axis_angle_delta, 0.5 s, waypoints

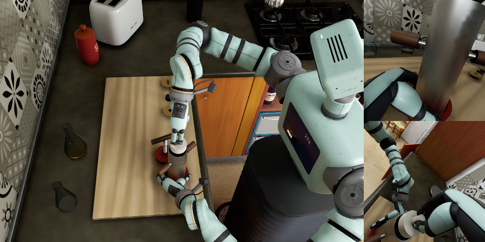R 460 -51 1148, 2 0 -100, 43 90 1, 9, tips 13 29 104, 18 50 105, 3 50 105. L 467 -49 947, -35 -77 -54, -91 42 -1, 71, tips 14 6 105, 18 -78 106, 4 -79 106. Base. Camera 595 449 1868, -17 -60 -78, -97 22 4

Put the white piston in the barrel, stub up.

right position: 0.0 -0.1 -3.3; rotation: 0.23 -0.97 -0.01 1.1; gripper: 0.0; thumb: 0.1 1.3 -0.5; index: -0.1 -0.9 -0.3; middle: 0.0 -0.5 -0.2
left position: 0.0 0.0 -0.2; rotation: 0.48 0.87 -0.07 0.4; gripper: 5.6; thumb: 0.1 -4.2 -0.1; index: -0.2 2.9 -0.3; middle: -0.1 1.5 -0.2
base: 0.0 0.0 0.0
